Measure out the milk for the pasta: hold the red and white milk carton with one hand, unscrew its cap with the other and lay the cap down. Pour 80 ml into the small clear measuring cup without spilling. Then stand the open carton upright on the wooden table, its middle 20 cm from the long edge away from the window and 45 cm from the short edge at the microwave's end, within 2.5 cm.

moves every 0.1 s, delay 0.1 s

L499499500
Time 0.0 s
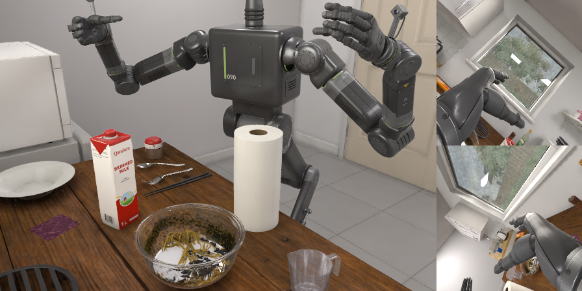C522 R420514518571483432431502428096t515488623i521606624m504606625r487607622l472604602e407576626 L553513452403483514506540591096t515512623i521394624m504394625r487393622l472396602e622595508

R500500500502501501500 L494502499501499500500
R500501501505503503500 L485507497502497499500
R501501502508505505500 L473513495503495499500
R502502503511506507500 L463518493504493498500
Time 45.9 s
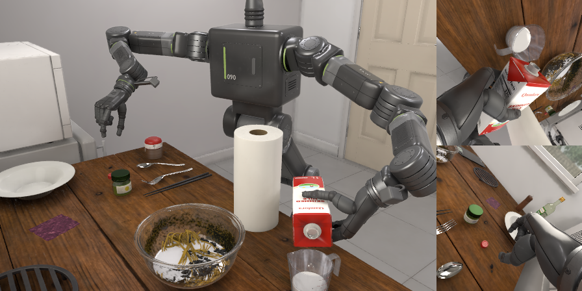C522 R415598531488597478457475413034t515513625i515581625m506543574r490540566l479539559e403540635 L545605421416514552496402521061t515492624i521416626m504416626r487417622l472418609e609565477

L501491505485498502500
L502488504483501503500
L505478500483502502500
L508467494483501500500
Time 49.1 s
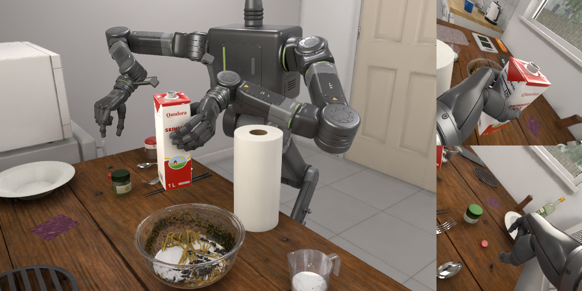C522 R415599531488597478457475413034t515513625i515581625m506543574r490540566l479539559e403540635 L471578467415538463460500592061t516492624i521416626m503417626r487417622l472418609e568582475

L495541525494490498500t502461492m501513497e478553537
L497533517496493498500e488542534
L500524509497496499500e497529525
L501515503e502518516
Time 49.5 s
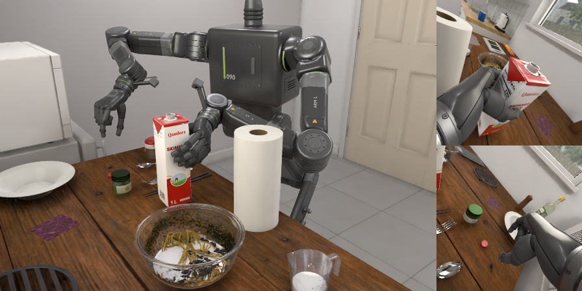C522 R415599531488597478457475413034t515513625i515581625m506543574r490540566l479539559e403540635 L469593474421538452451506587061t516492624i521416626m504417626r487417622l472418609e562600488

L501506500
hold
hold
Lt501461492l501501500
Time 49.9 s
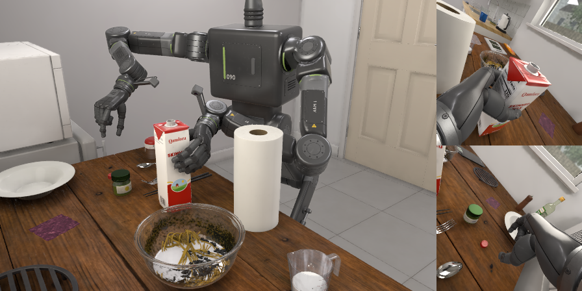C522 R415598531488597478457475413034t515513625i515581625m506543574r490540566l479539559e403540635 L469595474421537452451507587061t516492624i521416626m504417626r487417622l472418609e563602490

L502498500
hold
hold
L503499499
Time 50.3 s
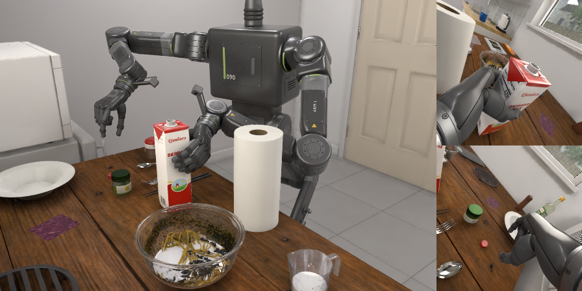C522 R415599531488597478457475413034t515513625i515581625m506543574r490540566l479539559e403540635 L469595474421537452451507587061t515492624i521416626m504417626r487417622l472418609e563602490

hold
L503498499
hold
hold
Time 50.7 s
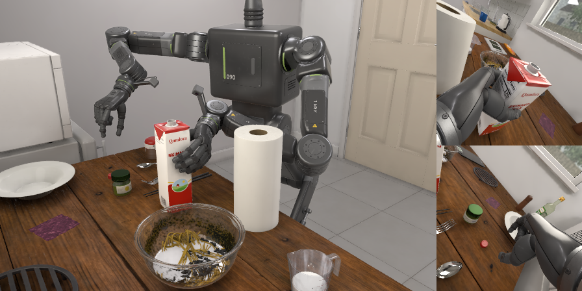C522 R415599531488597478457475413034t515513625i515581625m506543574r490540566l479539559e403540635 L469595474421537452451506587061t515492624i521416626m504417626r487417622l472418609e563602490

hold
L501499500
L501501500500499500500e499504505
L501503499500498500500e499508508
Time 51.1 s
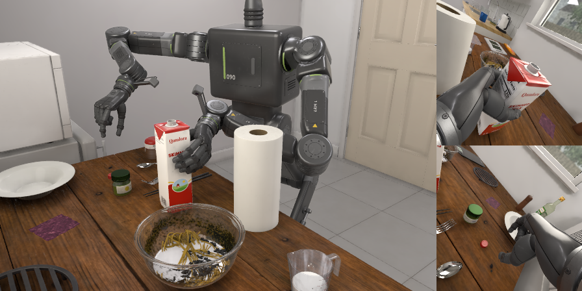C522 R415599531488597478457475413034t515513625i515581625m506543574r490540566l479539559e403540635 L469595474421537452450507587061t515492624i521416626m504417626r487417622l472418609e563602490

L501505500e500509510
L501505500e501508508
L502498500e500499499
L502498500
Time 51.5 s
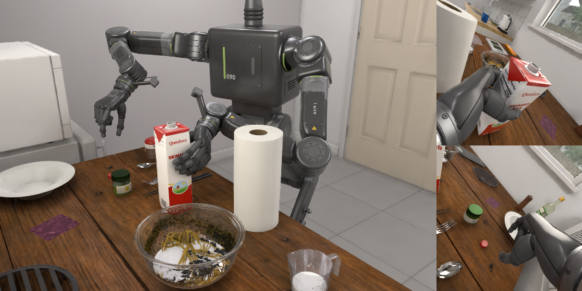C522 R415599531488597478457475413034t515513625i515581625m506543574r490540566l479539559e403540635 L469596473421537451449507586061t516492624i521416626m504417626r487417622l473418609e563605493

hold
hold
hold
hold
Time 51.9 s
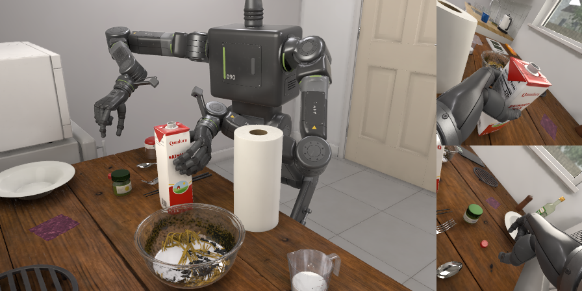C522 R415599531488597478457475413034t515513625i515581625m506543574r490540566l479539559e403540635 L470596473422538451449507586061t515492624i521416626m504417626r487417622l473418609e563604492

L500499500t500466494i500518498m500511498r501504500l499501500
Lt500486499i500508499m500505499r500502500l500501500
Lt500501500i500499500m500499500r500499500l500499500
Lt500501500
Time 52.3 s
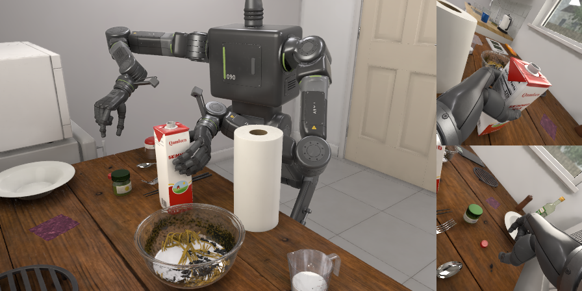C522 R415598531488597478457475413034t515513625i515581625m506543574r490540566l479539559e403540635 L469596473421537451449507586064t515494624i521415625m504416626r487417622l472418609e563604492

Lt500501500i500498500m500498500r500498500
Li500498500m500498500r500498500l500497500
Lt500503500i500496500m500496500r500495500l500495500
Lt500508500i500489500m500490500r500491500l501491499
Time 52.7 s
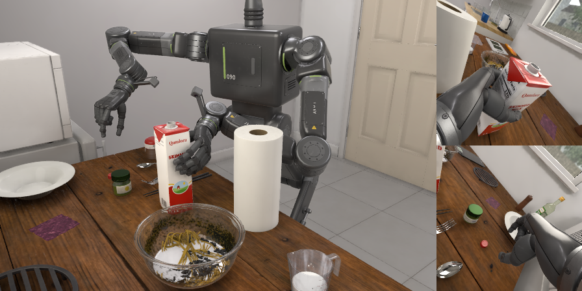C522 R415599531488597478457475413034t515513625i515581625m506543574r490540566l479539559e403540635 L469596473421537451449507586069t515497624i521412625m504413626r487413622l472414609e563604492

Lt500511500i500485500m500487500r500487500l500489497
Lt500510500i500490500m500488500r500489500l500490496
Li500495500r500491500l499491496
hold
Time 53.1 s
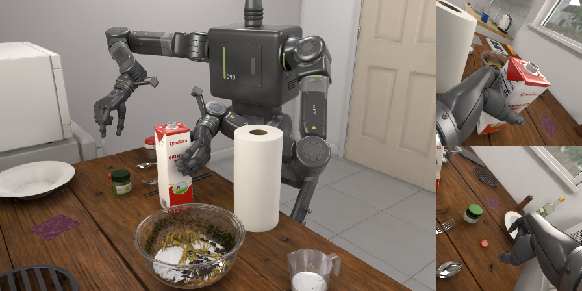C522 R415599531488597478457475413034t515513625i515581625m506543574r490540566l479539559e403540635 L469596473421537451449507586096t515509624i521397625m504399626r487400622l472401605e563604492

L502499500i500501500
L506498503e504505505
L513497507t500499500e509511512
L521495513i500496499e514518519
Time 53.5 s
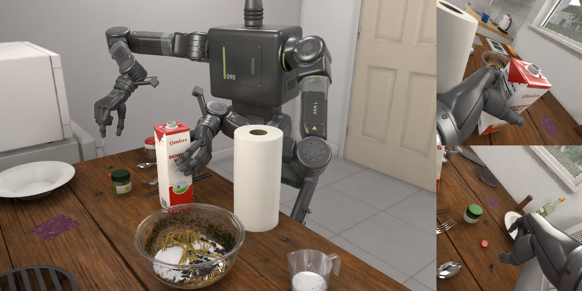C522 R415599531488597478457475413034t515513625i515581625m506543574r490540566l479539559e403540635 L471596475421538451449507586094t515509624i521402627m504398626r487397622l472398604e564606494

L528492518e519521524
L530490522500502500500e521521528
L528487525500504500500e521519529
L522487523499506500500i500501500e518513521
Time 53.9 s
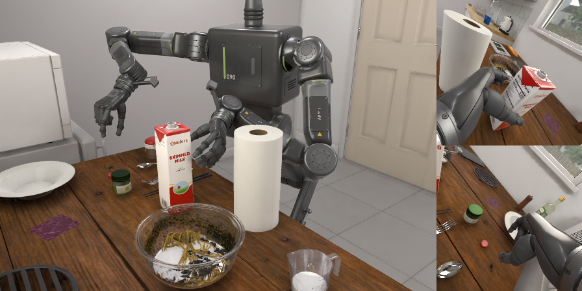C522 R415598531488597478457475413034t515513625i515581625m506543574r490540566l479539559e403540635 L482592483420538453452507587096t515508624i521397625m504398626r487397622l472398604e572614504

L517488520499506501500i500501500e513506510
L511492514500505501500
L507494510i500499500
L504497505500502500500
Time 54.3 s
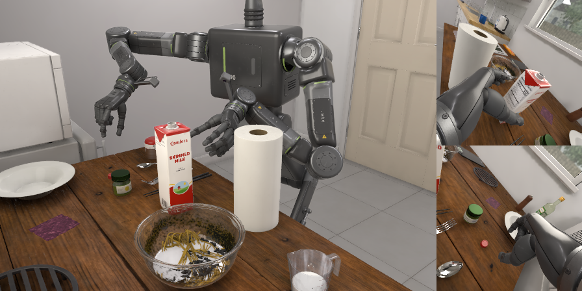C522 R415598531488597478457475413034t515513625i515581625m506543574r490540566l479539559e403540635 L487588490417537458458507590095t515508624i521398625m504398626r487397622l472398604e576615507

hold
hold
hold
hold
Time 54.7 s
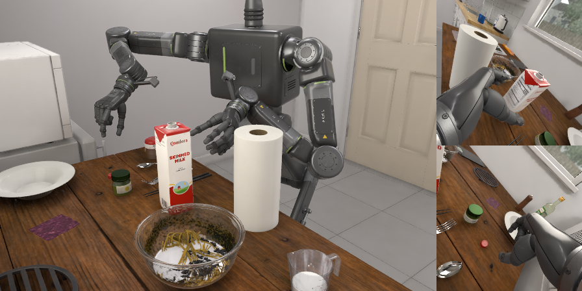C522 R415598531488597478457475413034t515513625i515581625m506543574r490540566l479539559e403540635 L487588490417537459459507591095t515508624i521398625m504398626r487397622l472398604e577615507

hold
L500500499
hold
L500500499
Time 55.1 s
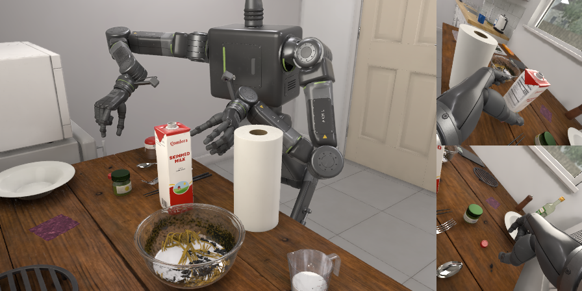C522 R415598531488597478457475413034t515513625i515581625m506543574r490540566l479539559e403540635 L487588490417537459459507591095t515508624i521398625m504398626r487397622l472398604e577615507

hold
hold
hold
hold
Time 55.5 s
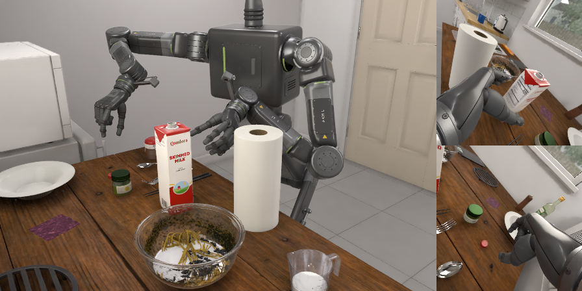C522 R415598531488597478457475413034t515513625i515581625m506543574r490540566l479539559e403540635 L487588490417537459459507591095t515508624i521398625m504398626r487397622l472398604e577615507

hold
hold
hold
hold
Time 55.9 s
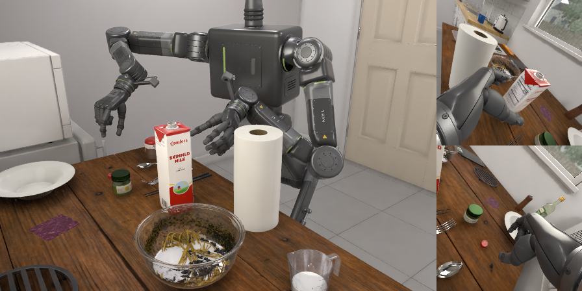C522 R415598531488597478457475413034t515513625i515581625m506543574r490540566l479539559e403540635 L487588490417537459459507591095t515508624i521398625m504398626r487397622l472398604e577615507

hold
hold
hold
hold
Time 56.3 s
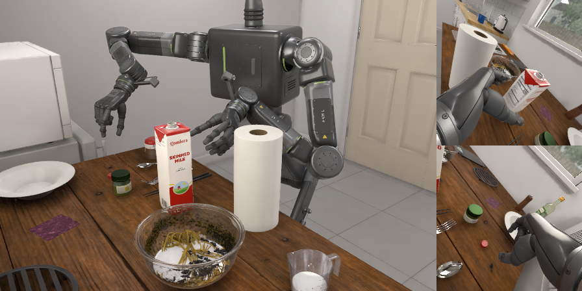C522 R415598531488597478457475413034t515513625i515581625m506543574r490540566l479539559e403540635 L487588490417537459459507591095t515508624i521398625m504398626r487397622l472398604e577615507

hold
hold
hold
hold
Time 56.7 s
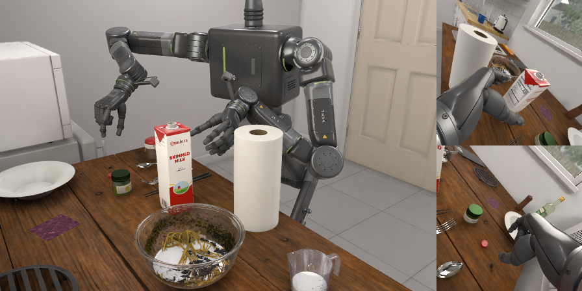C522 R415598531488597478457475413034t515513625i515581625m506543574r490540566l479539559e403540635 L487588490417537459459507591095t515508624i521398625m504398626r487397622l472398604e577615507

done
